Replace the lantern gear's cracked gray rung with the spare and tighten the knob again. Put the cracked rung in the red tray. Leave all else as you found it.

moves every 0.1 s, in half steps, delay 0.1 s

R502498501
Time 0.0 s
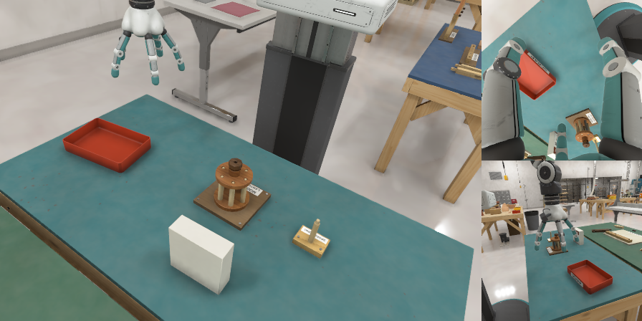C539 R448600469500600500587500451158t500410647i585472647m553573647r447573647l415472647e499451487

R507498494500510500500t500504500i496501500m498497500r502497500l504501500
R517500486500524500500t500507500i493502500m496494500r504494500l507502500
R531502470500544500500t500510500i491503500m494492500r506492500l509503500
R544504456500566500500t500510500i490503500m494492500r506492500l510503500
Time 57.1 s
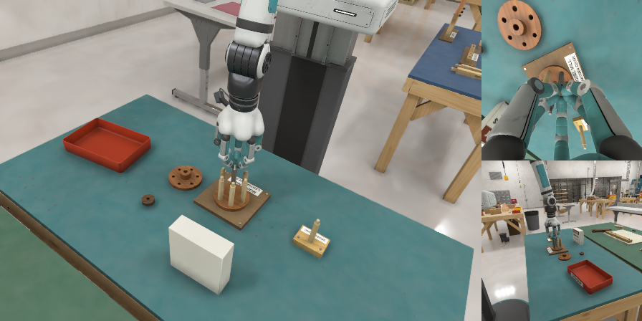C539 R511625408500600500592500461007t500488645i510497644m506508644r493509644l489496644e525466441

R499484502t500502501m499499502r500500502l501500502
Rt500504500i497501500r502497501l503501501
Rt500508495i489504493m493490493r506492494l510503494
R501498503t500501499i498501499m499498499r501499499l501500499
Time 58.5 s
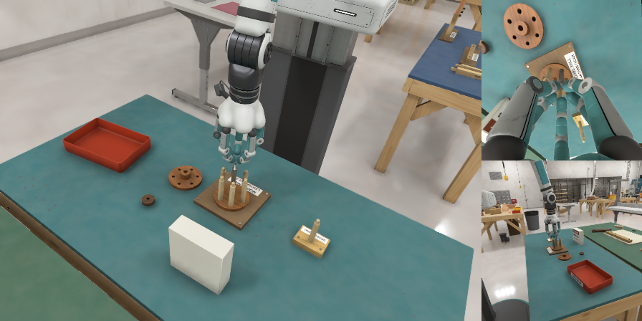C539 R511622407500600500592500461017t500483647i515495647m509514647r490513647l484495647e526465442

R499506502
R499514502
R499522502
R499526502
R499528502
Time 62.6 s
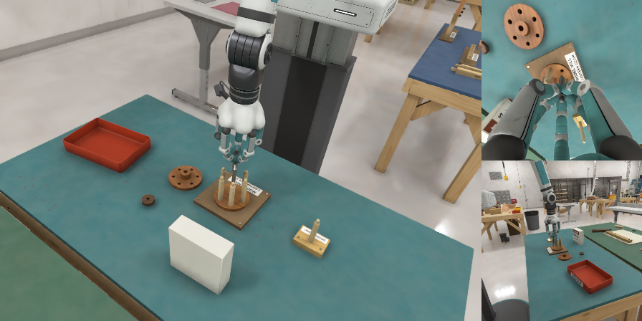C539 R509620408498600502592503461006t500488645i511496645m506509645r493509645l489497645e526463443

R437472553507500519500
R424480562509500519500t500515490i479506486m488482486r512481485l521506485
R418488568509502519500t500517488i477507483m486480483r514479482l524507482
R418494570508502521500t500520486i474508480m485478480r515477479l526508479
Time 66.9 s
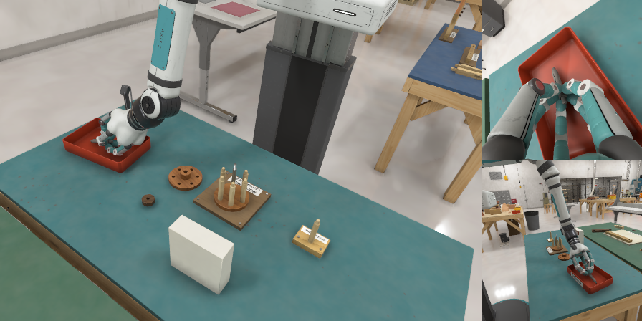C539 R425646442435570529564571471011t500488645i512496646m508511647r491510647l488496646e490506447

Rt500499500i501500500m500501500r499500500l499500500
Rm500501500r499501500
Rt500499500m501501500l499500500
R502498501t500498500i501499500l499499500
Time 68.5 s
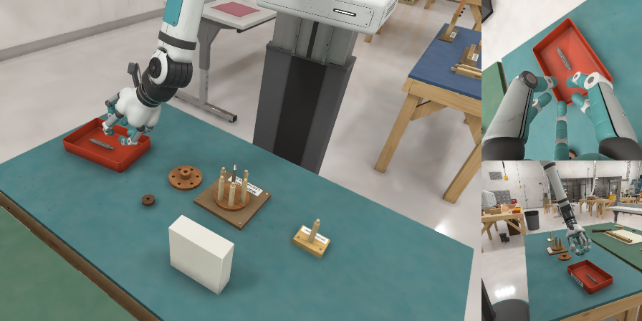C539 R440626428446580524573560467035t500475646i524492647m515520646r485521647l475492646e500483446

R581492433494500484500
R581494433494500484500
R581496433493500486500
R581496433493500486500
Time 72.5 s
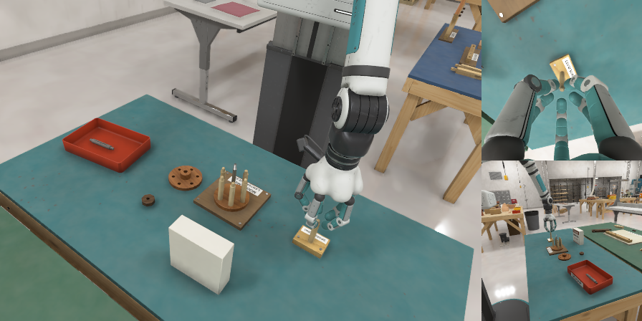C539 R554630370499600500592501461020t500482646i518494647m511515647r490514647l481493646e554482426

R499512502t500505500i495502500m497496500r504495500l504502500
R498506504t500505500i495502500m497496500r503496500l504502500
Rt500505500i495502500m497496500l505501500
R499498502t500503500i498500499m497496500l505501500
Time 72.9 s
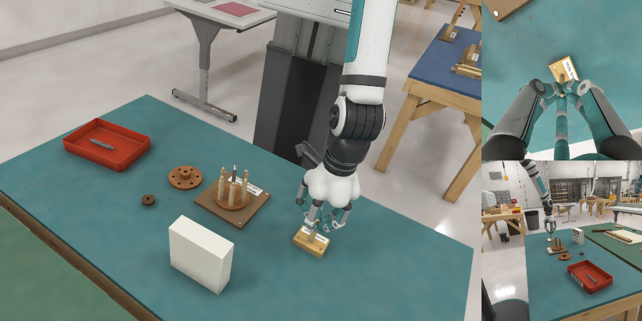C539 R554632369499600500592501461010t500487647i513496647m509512647r493510647l484495647e554484425

Rt500499500r501499499l505501500
Rt500506496i490503494m495493494r506491494l507502495
Rm495493495
Rr506492495l506502495
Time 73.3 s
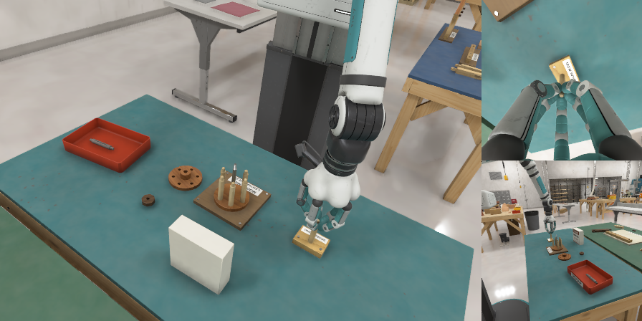C539 R554632369499600500592501461005t500489646i510496646m506508646r494508646l490496646e554484425

Rt500506497i492502496m497497498r505494496l504501498
Rm497496497
Rt500507497i491503496r506493495l505502498
R499494502t500508496i490503495m496494496r507492494l506502496
R499486502r507491494
R501474503
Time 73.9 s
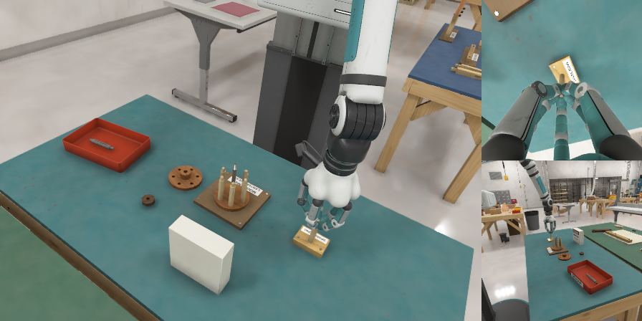C539 R554631369500600500592501461004t500490646i509497647m506508646r494508646l490497645e554483425

R500462504t500508495i488503493m495493495r508490493l507502496
R499458502t500509495i487503492m495492495r508489492l508502496
R499464502
R498476504m495493495
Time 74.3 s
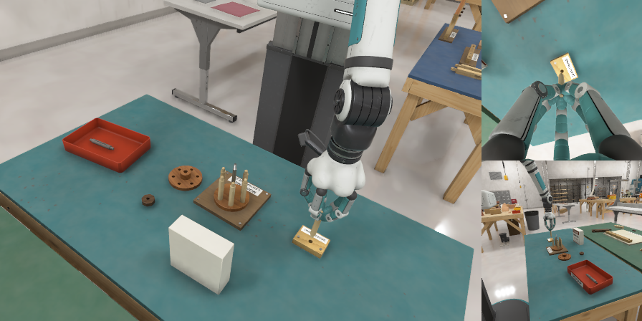C539 R554623369499600500592501461003t500490646i509497646m505508646r494507646l490497645e554477428

R499488502
Ri488503493m496494496l507502496
R499498502t500508495i489503493r507490493l506501496
Rm496495496
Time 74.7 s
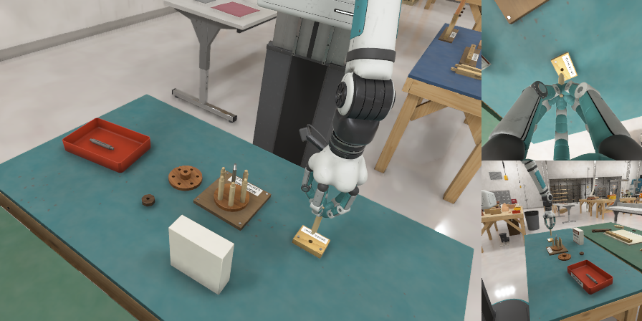C539 R554622369499600500592501461003t500490646i509497646m505508646r494507646l490497645e554476429

R495496511i489502494m497495497l505501497
R487496523l506501497
R472496542t499509495i488502493m496494496r508489492l507502496
R457496566
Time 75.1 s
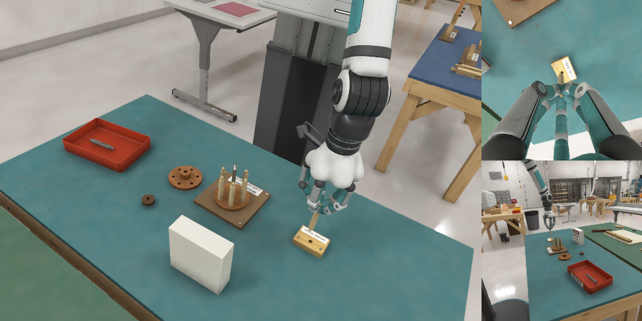C539 R552622372499600500592501461003t500490646i509497647m505508646r494507646l490496645e554475429

R447496583
R444496591
R443496593
R443498593t499509495i487503492
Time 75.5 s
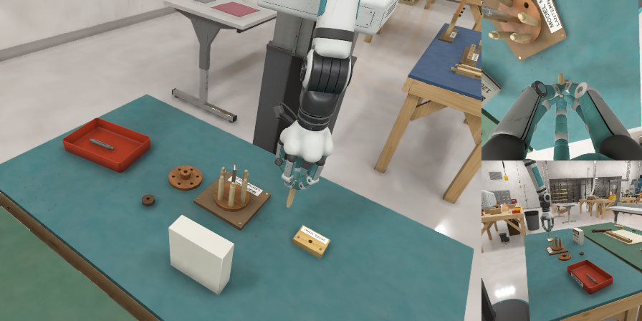C539 R540621392500600500592500461003t500490646i509497646m505508646r494507646l490496645e545466435

R437498586t499509495i488502492
R426498576t499509495m497495497l506501497
R415498556
R408498529
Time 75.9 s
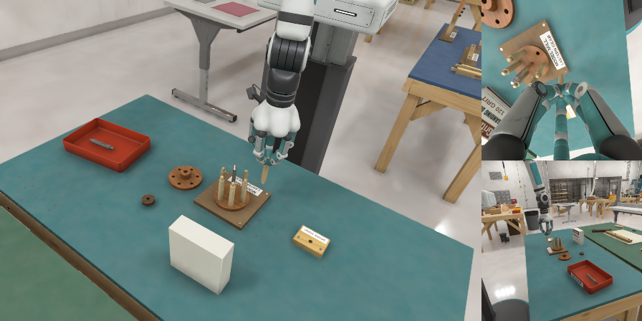C539 R524621408500600500592500461003t500490646i509497646m505508646r494507646l490496645e534463441

R417498504t499510494i486503492m495493496r509488491l508502496
R442500493t499509495i488502493m497495497r508489492l506501497
R468498492500498500500t499509495
R488498497t499509495
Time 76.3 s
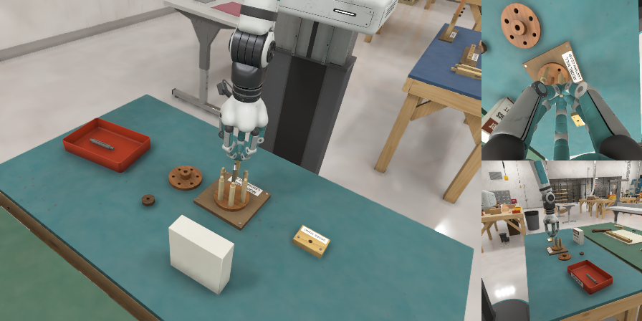C539 R511621408500600500592500462003t500490646i509497646m505508646r494507646l490496645e526464442

R497498501t499509495m497496497r508490492
Rt499509495i489502493l505501497
Rt499509495i489502494
R499504502t499509495m498497498r507490493
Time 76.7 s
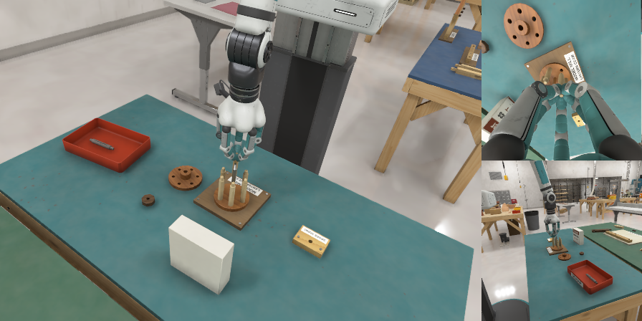C539 R511621408500600500592500462003t500490646i509497646m506508646r494507646l490496645e526464442

R501514503
R501522503
R501526503
R498524504
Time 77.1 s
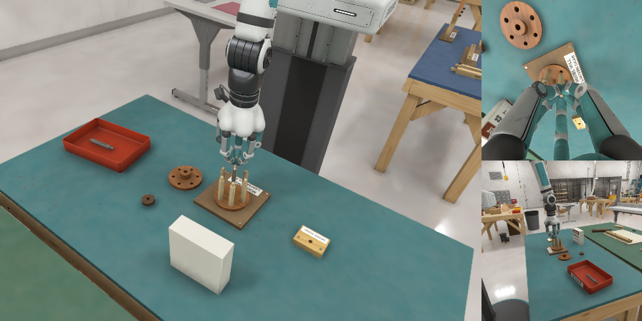C539 R511625408500600500592500462003t500490646i509497646m506508646r494507646l490496645e525466441

R498520504
R498520504t499508495l504501498
R498520504t499508495
R500520504t499509495i488502493l505501497
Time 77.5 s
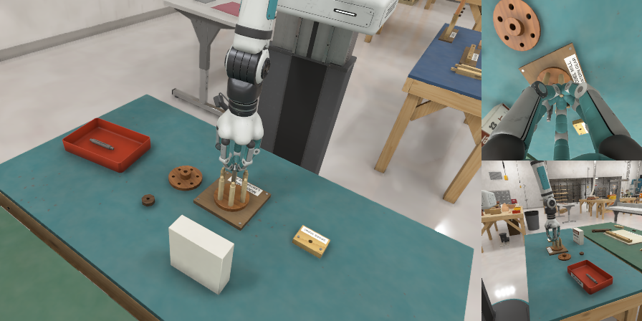C539 R511631408500600500592500462003t500490646i509497646m506508646r494507646l490496645e524471438

R499520506t499509495m498496498r508489492
R501524507t500505498i493503496m497495497r505494496l504502498
Rl504502498
R501520507
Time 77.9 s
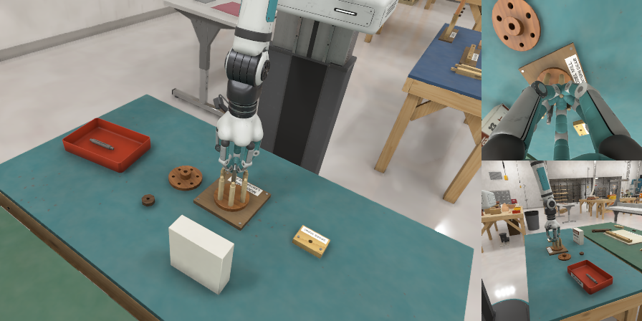C539 R511631408500600499592500462003t500490646i509497646m505508645r494507646l490497645e524472438

R500516504
R500510504
R500504504
R500504504
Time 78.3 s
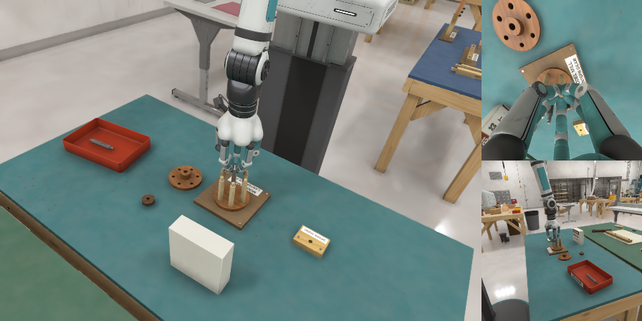C539 R511630408500600500592500462003t500490646i509497646m505508646r494507646l490497645e524471438

R500504504t500505497
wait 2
R500502504t500503499i496501498m498497498r503497498l502501499
R500500504t500500501i499500500m500500501r501500500l501500500
Rt500499500i501500500m500501500r500501500l499500500
Rm501501500r499501500
Rt500499499i501500499l499500499
Rt500498500i502499500m501501500r499501500l498499500
Rt500494500i506498500m503504500r497505500l494498500
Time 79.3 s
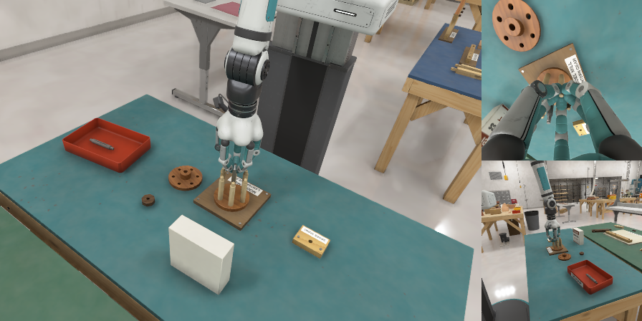C539 R511630408500600500592500462007t500489646i511497646m506509646r493509646l489496645e524471438

R501498503t500489500i510496500m507509500r494509500l491497501
R499484502t500491500i509497500m506508500r493510500
R499470502t500496500i505498500m504505500r496506500
R498462504m501501501r499502501l499500501
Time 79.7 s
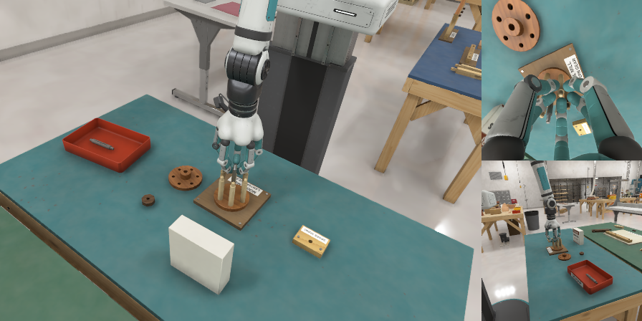C539 R511629408500600500592500462023t500479646i518494646m511516646r488515646l482494646e524470438

R499464502
R499478502r501499500
hold
hold
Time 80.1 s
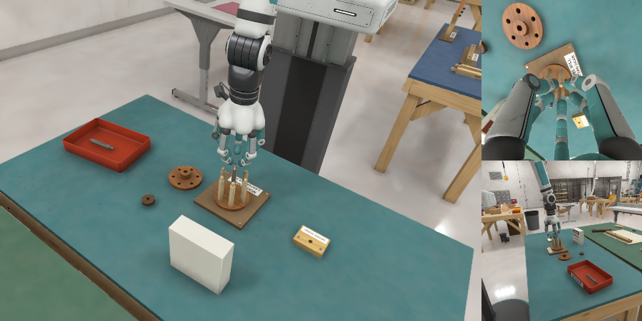C539 R511623408500600500592500462027t500479646i520493646m512517647r487518647l480494647e525465442

hold
hold
R498482504500498500500t500496500i504499500m502503500r498503500l496499500
R491468505500494500500t500493500i507498500m504506500r496506500l493497500
R471468511500490500500t500490500i510497500m506509500r494508500l490497500
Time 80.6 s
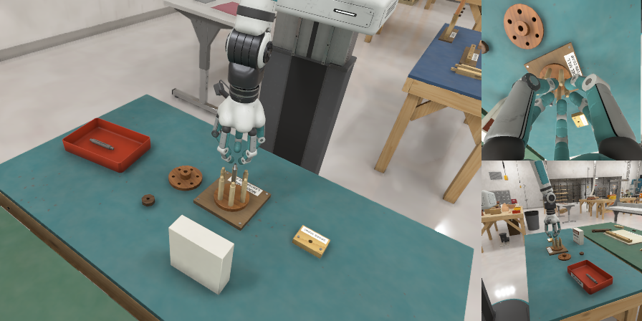C539 R510621408500600500593500463029t500477646i521493646m513518647r487518646l479493647e526464442

R449478516500488500500t500489500i511497501m507510500r493509500l489496500
R424496523500484500500t500489500i511496501m507510500r493510500l488496500
R406514528500480500500t500492500i508497500m506507500
R405536531500478500500i505498500
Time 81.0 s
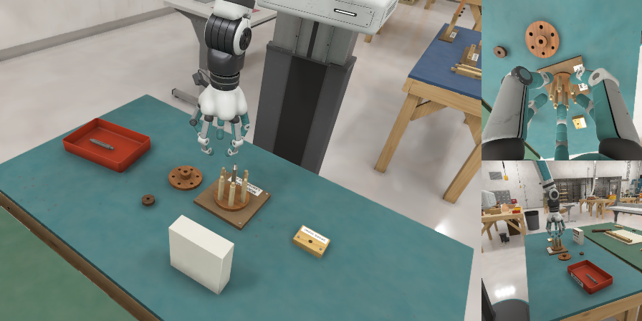C539 R498618412500600500596500473055t500464646i533489647m520529647r479528646l467489647e520462447

R415554527500476500500
R437574522499476502500
R458584514499478502500
R479570508499484502500
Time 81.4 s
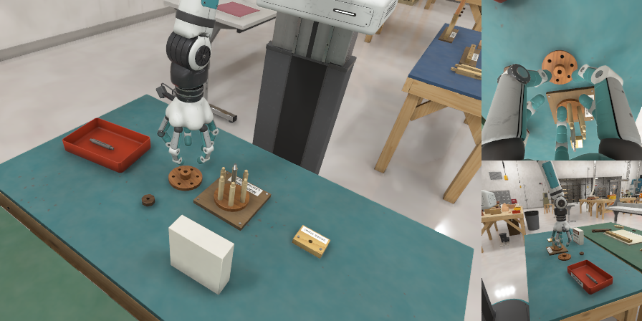C539 R481631417501600500600499490062t500461646i537488647m523531647r477531646l463488647e507472447

R492546503499490502500
R499520502
R501506503
hold
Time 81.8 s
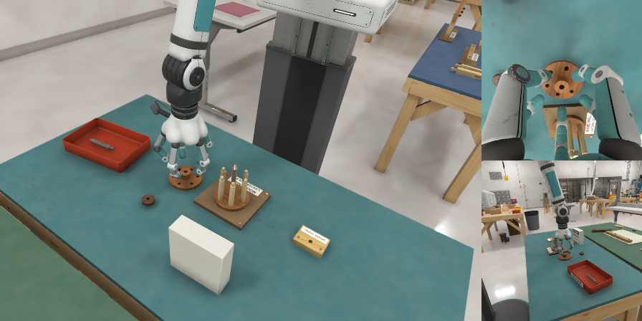C539 R480640417500600500600500497062t500461646i537488647m523531647r477531646l463488647e502482445

hold
R502506501t500503500i497501500m497497500r502498500l503501500
R502514501t500507500i493502500m495494500r504495500l507502500
R502520501t500510500i490503500m494492500r505492500l510503500
R501522503t500511500i489504500m493491500r506491500l511504500
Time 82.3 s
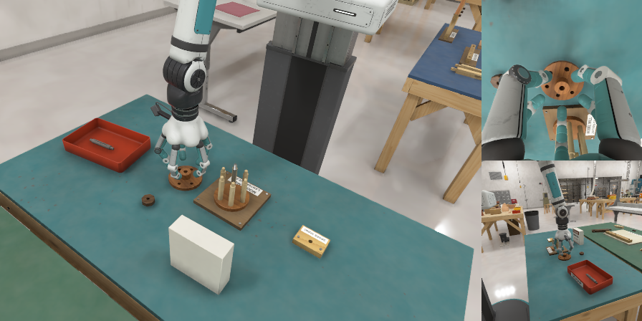C539 R480642417500600500600500497056t500464646i534489647m521529647r479530646l465489647e502483444

R501520503t500511500i489504500m493491500r507490500l511504500
R501516503t500510500i493503500r507491500l510503500
R499508502t500508497i488504495m493490495r507491496l512504495
R499502502t500501500i498501500m499498500r500499500l501500500
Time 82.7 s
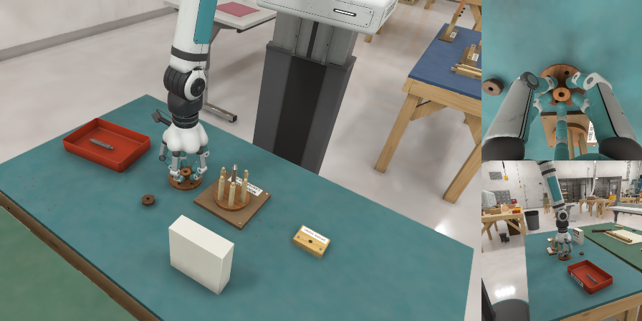C539 R480647417500600500600500497031t500477647i522493647m514519647r486519647l478493647e501487443

Rt500502499i497501499m498497499r502497499l503501499
Rt500510495i487504493m492489493r508488493l514505493
Rt500519489i476508484m485479484r516478484l526508483
Rt500516491i479507487m487482486r513481486l522507486
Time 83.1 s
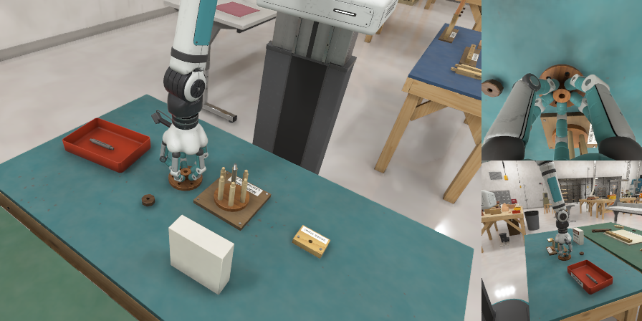C539 R480647417500600500600500497024t500480646i519494646m512517646r488516646l481494646e501488443

Rt500515492i480506488m487483488r513482487l521507487
hold
R500496500m487483488l522507487
R500484500i479507487m487482487r513481486l522507486
R499466502500496500500
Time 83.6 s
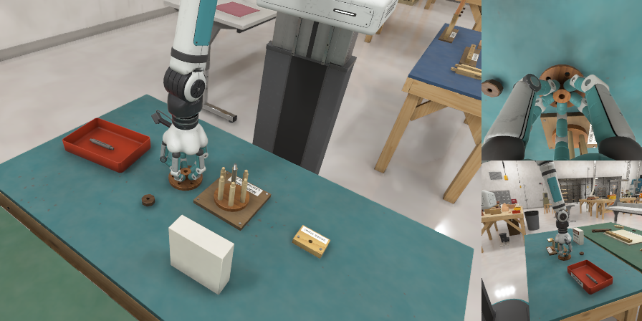C539 R480647417500600500600500497022t500481645i518494645m511516645r489516645l482494646e501487443

R501438503500492500500t500516491m486482486
R502414501500488500500r513480486l523508485
R505400498500486500500
R514400493500484500500t500518490i476508485m484479484r515478483l526508483
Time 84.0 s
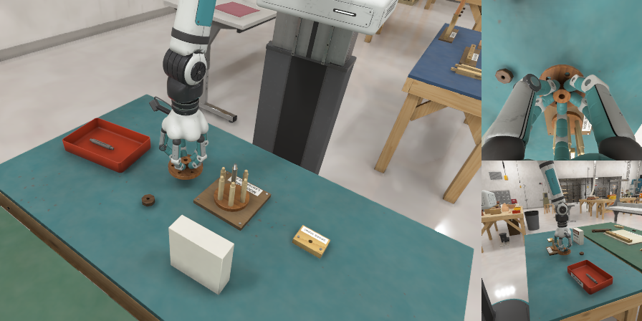C539 R480632417500600500600500503022t500481645i518494645m511516645r489516645l482494646e506473448

R534412483500482500500t500519489i475508484m484479483r515477482l527509482
R558430469501480498500
R575456460501480498500t500518489i476507484l526509482
R584478455500484500500i476507485m485479484r515478483l526508483
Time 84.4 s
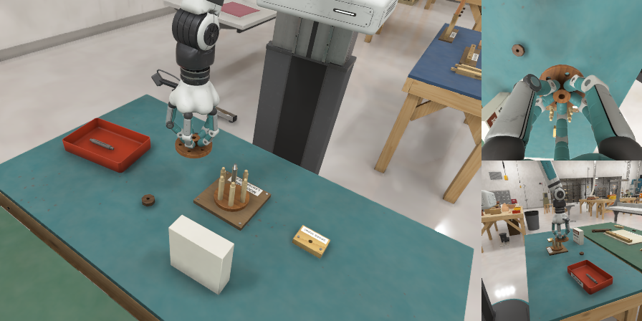C539 R487616413500600500599500515022t500481645i518494645m511516645r489516645l482494646e514463451

R587492454500486500500
R581498458501486498500
R561500468501490498500t500517490i477507485m485480485r514478484l525508483
R538498480498494499500
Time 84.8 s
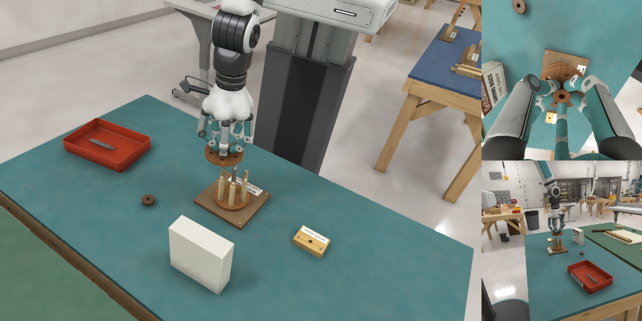C539 R507614402500600501596500528022t500481645i518494645m511516645r489516645l482494646e527461445

R517498492
hold
hold
hold
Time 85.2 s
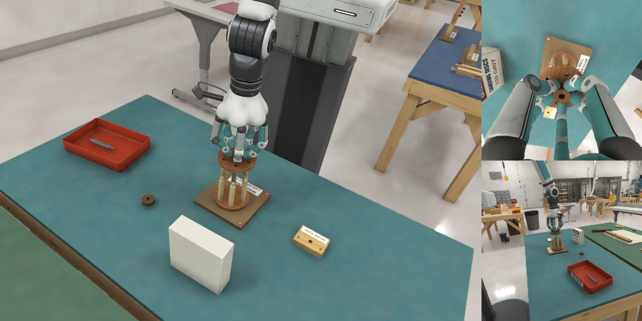C539 R510614400500600500596500529022t500481645i518494645m511516645r489516645l482494646e528461444

R498508504500498500500
R498518504
R498526504500498500500
R499528502
